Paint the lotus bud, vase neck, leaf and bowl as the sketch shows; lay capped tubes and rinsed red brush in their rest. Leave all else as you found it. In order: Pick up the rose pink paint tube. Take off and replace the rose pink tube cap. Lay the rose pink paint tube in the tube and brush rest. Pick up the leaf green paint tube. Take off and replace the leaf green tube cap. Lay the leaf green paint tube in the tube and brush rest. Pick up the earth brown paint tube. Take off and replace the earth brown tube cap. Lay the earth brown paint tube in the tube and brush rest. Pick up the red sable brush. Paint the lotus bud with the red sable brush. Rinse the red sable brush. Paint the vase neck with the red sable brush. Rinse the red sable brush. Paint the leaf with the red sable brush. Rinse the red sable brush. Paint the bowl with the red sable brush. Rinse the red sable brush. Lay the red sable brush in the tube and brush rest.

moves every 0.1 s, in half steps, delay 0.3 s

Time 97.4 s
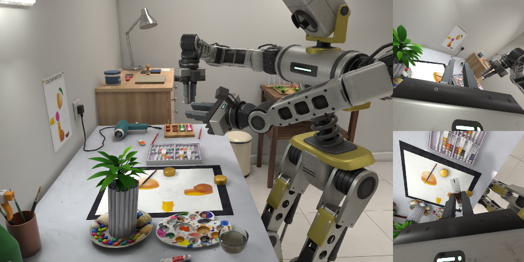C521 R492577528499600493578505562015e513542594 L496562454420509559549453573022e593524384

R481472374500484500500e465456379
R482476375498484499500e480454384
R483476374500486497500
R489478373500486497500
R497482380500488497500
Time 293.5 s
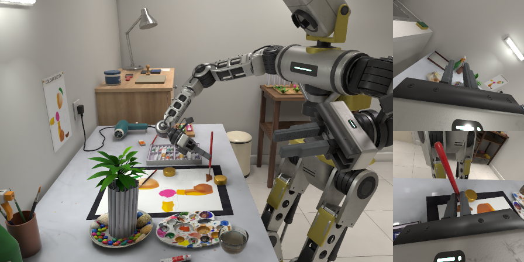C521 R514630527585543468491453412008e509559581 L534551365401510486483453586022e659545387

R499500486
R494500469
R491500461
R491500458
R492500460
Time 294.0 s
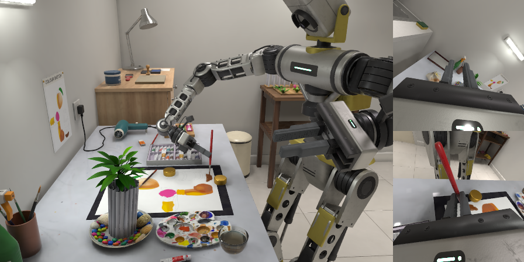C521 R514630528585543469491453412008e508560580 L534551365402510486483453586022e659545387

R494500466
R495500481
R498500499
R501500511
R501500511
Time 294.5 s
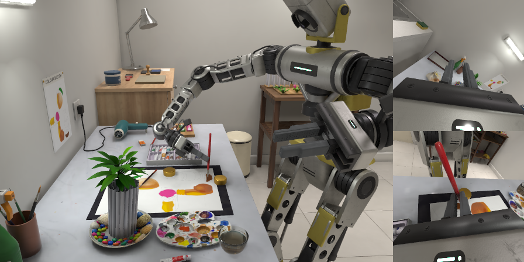C521 R512630518585543469491453412008e506561573 L534551365402510486483453586022e659545387

hold
hold
hold
R502500520
R503500539
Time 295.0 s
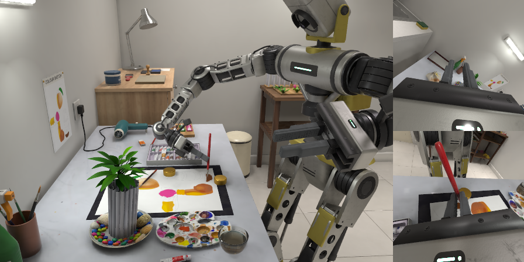C521 R512630520585543469491453412008e507561575 L534551365402510486483453586022e659545387

R504500548
R507500545
R506500534
R503500521
R499502504
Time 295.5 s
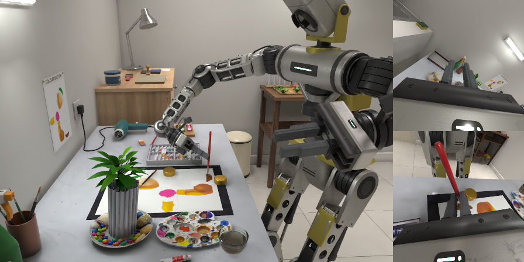C521 R512630528585543468491453412008e509560581 L534551365401510486483453586022e659545387

R497502487
R496500473
R494500466
R494500469
R497500479
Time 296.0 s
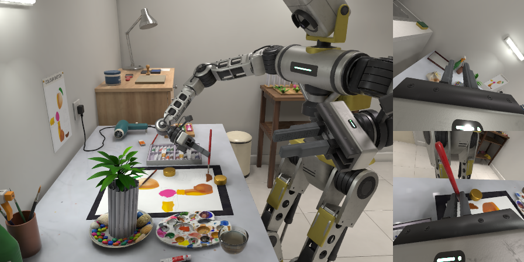C521 R513630530585543469491453412008e509560581 L534551365402510486483453586022e659545387

R498500499
R498500514e499494504
R500500528e503492513
R500500537e506494521
R500500534e506496518
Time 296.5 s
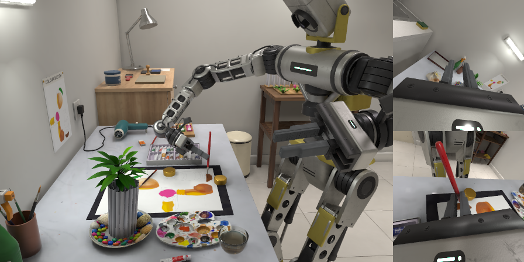C521 R512630525585543469491453412008e508560578 L534551365402510486483453586022e659545387

R500500521
R499500502
R499500483
R498500475
R498500477
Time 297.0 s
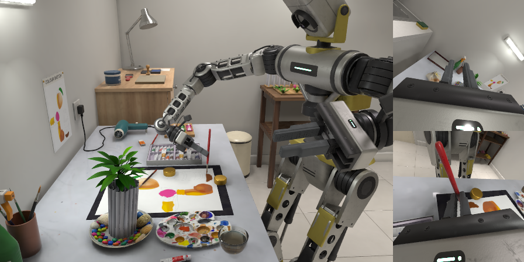C521 R512630533585543468491453412008e509559582 L534551365402510486483453586022e659545387

R498500496
R497500516
R495500527
R496500523
hold
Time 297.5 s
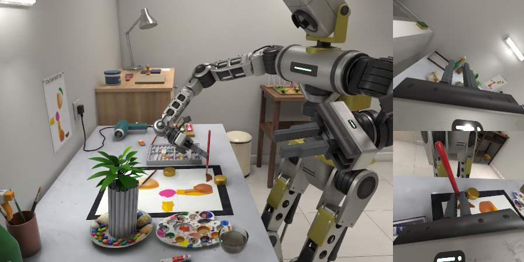C521 R511630529585543469491453412008e508560580 L534551365402510486483453586022e659545387

R500500497
R499500492
R501500490
hold
R500500497
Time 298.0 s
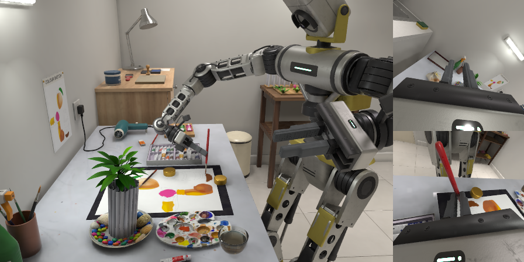C521 R510630532585543469491453412008e509560581 L534551365402510486483453586022e659545387

R498494499
R500486500
R500472500
R500462500
R500472500
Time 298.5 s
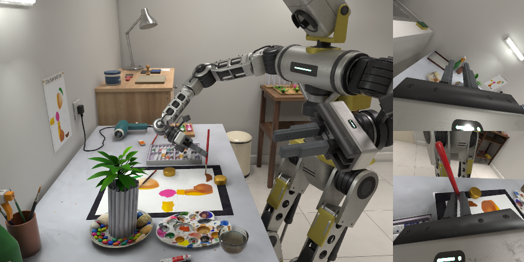C521 R510629531585543469491453412008e509559581 L534551365402510486483453586022e659545387

hold
hold
hold
R500486482501502498500
R498474456501506498500
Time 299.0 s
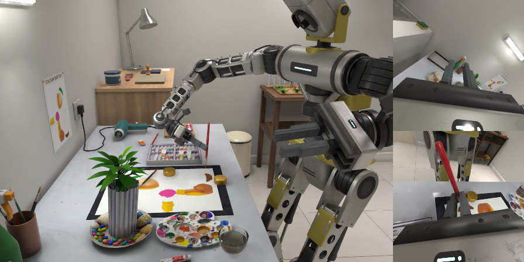C521 R510623531585543469491453412008e509556584 L534551365402510486483453586022e659545387

R497474419501512498500
R499480389503516500500e482494459
R503484375503518500500e480498449
R507488373500518500500e483504446
R512490371500520500500
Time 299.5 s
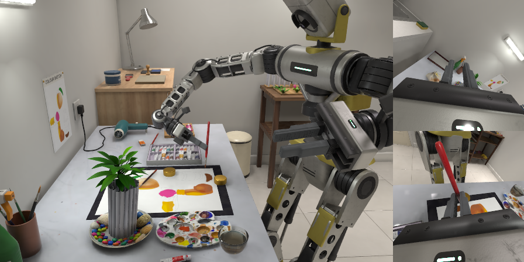C521 R510618518583542464485455412008e506555578 L534551365402510486483453586022e659545387

R514490371500520500500
R517490371500520500500
R519490372500520500500
R523490373499520502500
R527490374499518502500
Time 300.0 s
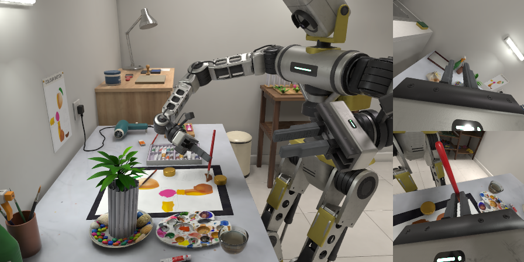C521 R513615482576543451470456415008e503557562 L534551365402510486483453586022e659545387

R532490375499518502500
R533490376499520502500e506500424
R538488380497520500500
R539490389496518502500
R531498414496514502500
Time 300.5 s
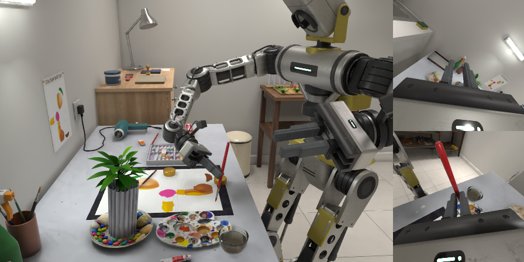C521 R521612447566543438456455422008e503559542 L534551365402510486483453586022e659545387

R521504444499510502500
R509504474
hold
hold
hold
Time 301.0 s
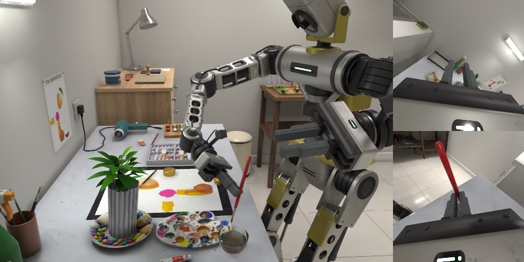C521 R529611424558542430447453429008e507560528 L534551365402510486483453586022e659545387

hold
hold
R500502500
hold
hold
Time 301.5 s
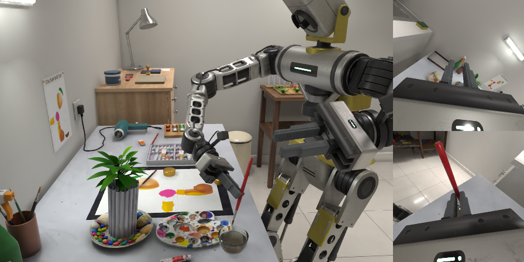C521 R529611424557542430447453429008e507560528 L534551365402510486483453586022e659545387

hold
R500520500
R500540500
R500550500
R500548500
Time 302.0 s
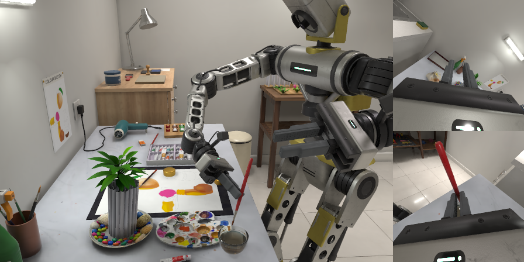C521 R529612424557542430447453429008e508562528 L534551365402510486483453586022e659545387

R503538500
R500526500
R498522499
R498520499
R491512495
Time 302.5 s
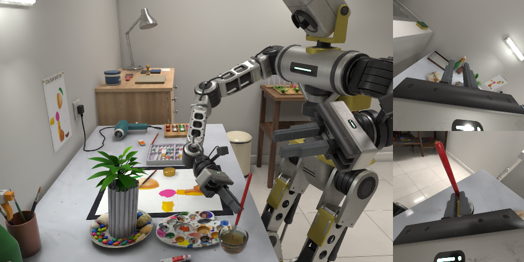C521 R530624424558542430447453429008e511569526 L534551365402510486483453586022e659545387

R485504493
R501500490
R521500491
R523500507
R515500523
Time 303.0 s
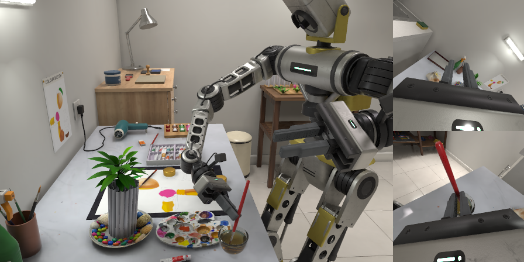C521 R528627423557542430447453429008e514571523 L534551365402510486483453586022e659545387

R492500525
R477500515
R477498493
R487500476
R508500475
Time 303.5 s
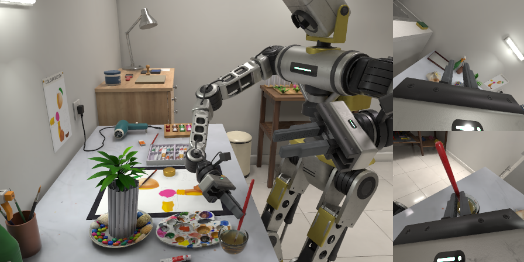C521 R530627426557542430447453429008e512571527 L534551365401510486483453586022e659545387

R523500485
R523500507
R513500524
R492500525
R477500515
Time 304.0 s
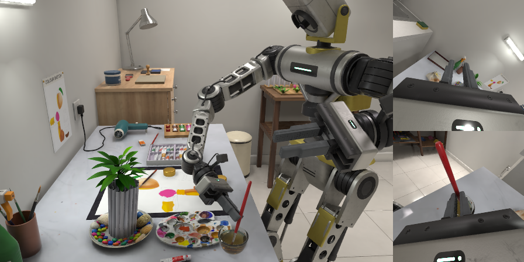C521 R531627422558542430447453429008e513571524 L534551365402510486483453586022e659545387

R477500493
R485500477
R508500475
R523500485
R523500507
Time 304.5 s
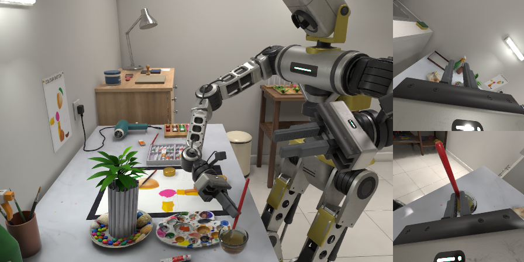C521 R527627424557542430447453429008e513571524 L534551365402510486483453586022e659545387

R512500523
R492500525
R477500515
R477500493
R487500476
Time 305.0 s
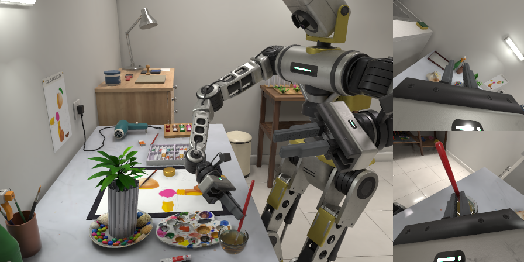C521 R531627425557542429447453429008e512571527 L534551365401510486483453586022e659545387

R508500475
R523500485
R523500507
R513500524
R492500525
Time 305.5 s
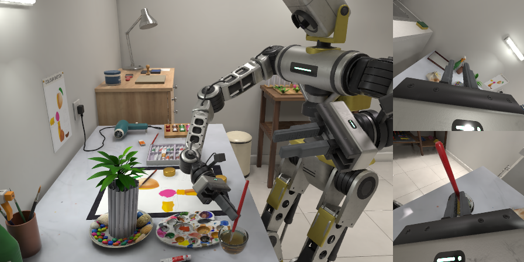C521 R529627422558542430447453429008e514572523 L534551365402510486483453586022e659545387

R477500515
R477500493
R487500476
R508500475
R523500485
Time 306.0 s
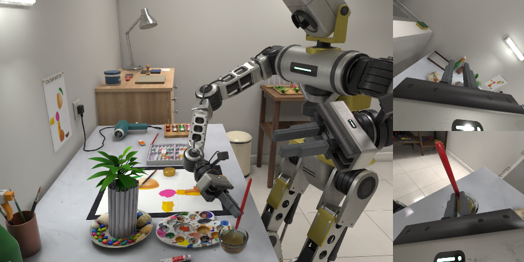C521 R528627426557542429447453429008e512571526 L534551365402510486483453586022e659545387

R523500507
R513500524
R492500525
R480500515
R486500498
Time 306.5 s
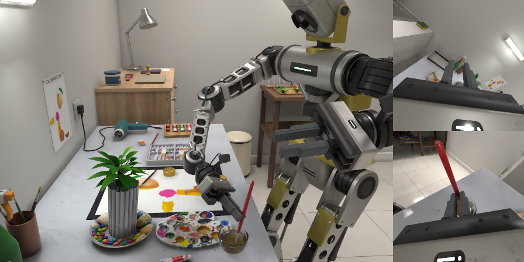C521 R531627423557542430447453429008e512571526 L534551365402510486483453586022e659545387

R500496484
R506478487
R501458496
R499450502
R502454501
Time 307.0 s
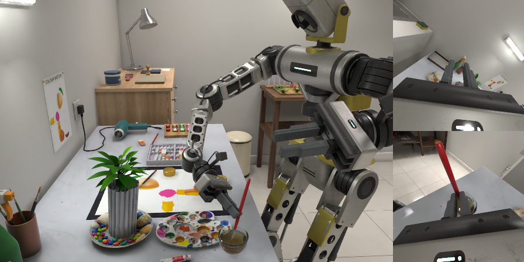C521 R529626424558542430447453429008e512570526 L534551365402510486483453586022e659545387

R502472501
hold
hold
hold
R497484519497500500500e488484521
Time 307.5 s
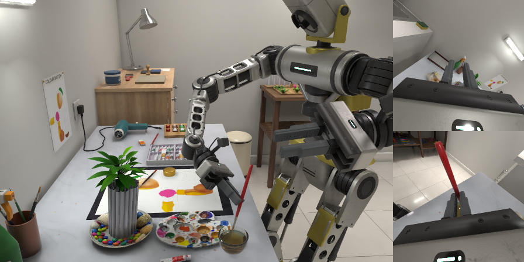C521 R529616424557542430447453429008e508564528 L534551365401510486483453586022e659545387

R494470545496500502500
R487468581493500502500
R484476612492500504500
R480484627495502503500
R480490629497502503500
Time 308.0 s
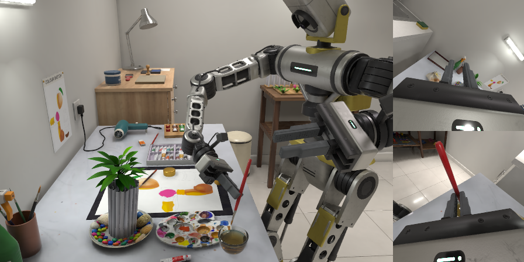C521 R528611431557541428447451430008e504560539 L534551365401510486483453586022e659545387

R477494630
R476498631502500501500
R474500630504502501500
R474502630506504502500
R472502630509504502500
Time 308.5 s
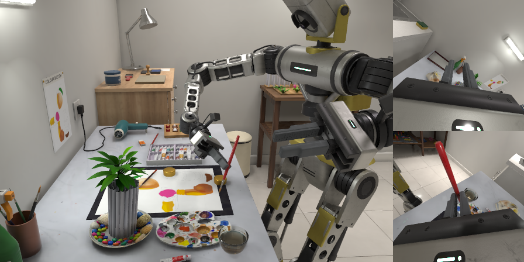C521 R522608466554540426447447433008e505555574 L534551365401510486483453586022e659545387

R470504632512504502500
R469506630514506499500
R467508632516506500500
R465510632518508500500
R463510631521508500500
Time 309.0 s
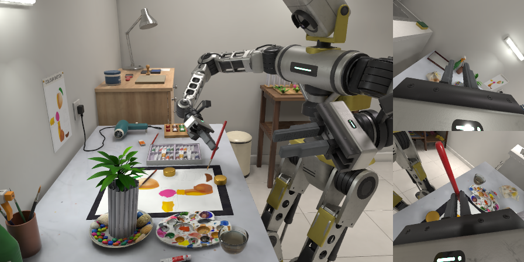C521 R515608502549547426445451432008e519548601 L534551365401510486483453586022e659545387

R463510631524510499500
R462510632527512499500
R459510633528514500500
R456512633531514500500
R456512633536516501500
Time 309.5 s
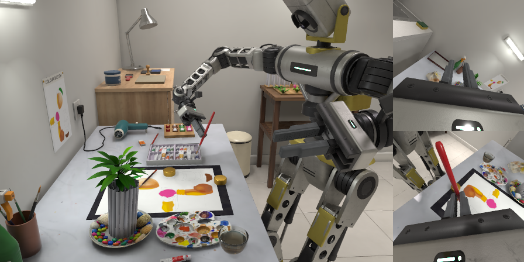C521 R505610538543560432438464430008e534544614 L534551365401510486483453586022e659545387

R455514635538520501500
R452514635540522502500
R452514635541522504500
R449514635546524505500
R446514635550528506500
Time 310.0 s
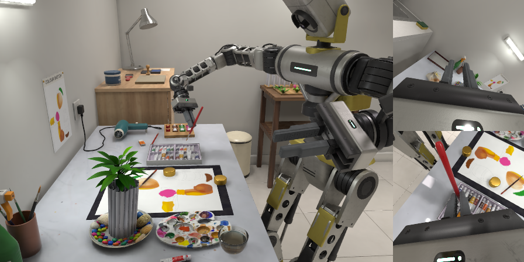C521 R494613574532579448427485433008e541542619 L534551365401510486483453586022e659545387

R445516637553530508500
R442516637557532514500
R439516637561534517500
R435518636566536521500
R436522629567534525500
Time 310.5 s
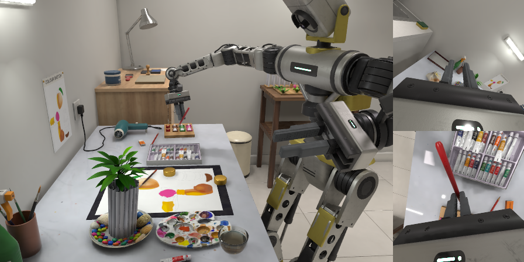C521 R479617611517597481412506452008e538542617 L534551365402510486483453586022e659545387

R441526617565530528500
R455528585550522524500e458502470
R470528548531514516500e464500472
R482516524518506510500
hold
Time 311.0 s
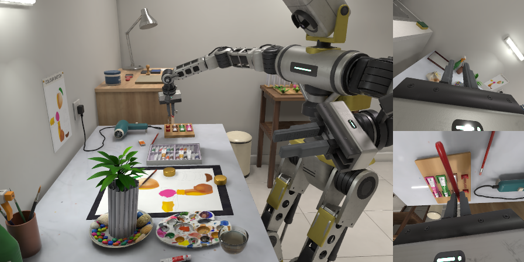C521 R464623644499594535401504485008e529545611 L534551365402510486483453586022e659545387

R499500502502500501500
hold
R500504500
R500522500
R499540502
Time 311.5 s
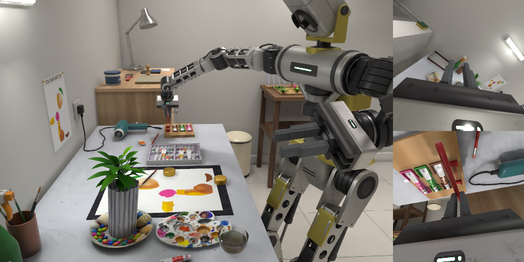C521 R461626648495589545401500489008e527546609 L534551365402510486483453586022e659545387

R498548499
R498544499
R500534500
R500524500
R500512500
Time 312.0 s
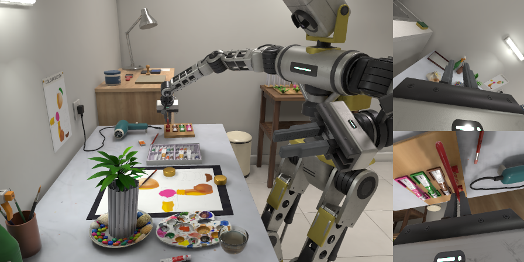C521 R461635648495589545401500489008e523551605 L534551365402510486483453586022e659545387

R498504499500500500516
R500500500
hold
hold
hold
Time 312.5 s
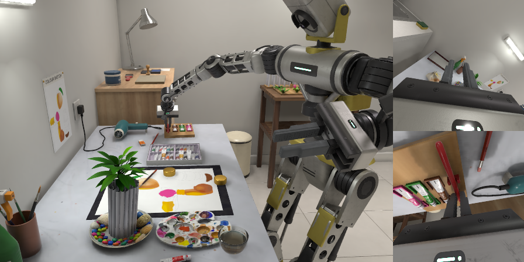C521 R460640648495589546401500489024e521553603 L534551365402510486483453586022e659545387

hold
hold
R500474500
R500442500500500500526
R500414500
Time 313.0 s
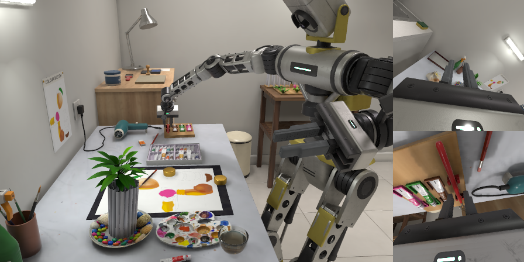C521 R461640648495589545401500489024e522553603 L534551365402510486483453586022e659545387

R500396500
R500384500
R502382501
R502402501
R500432500
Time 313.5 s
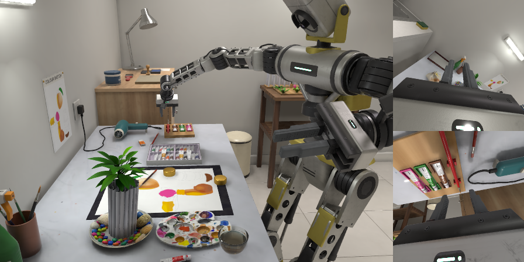C521 R460619648495589545401499489050e531543612 L534551365402510486483453586022e659545387

R498466499
hold
hold
hold
hold
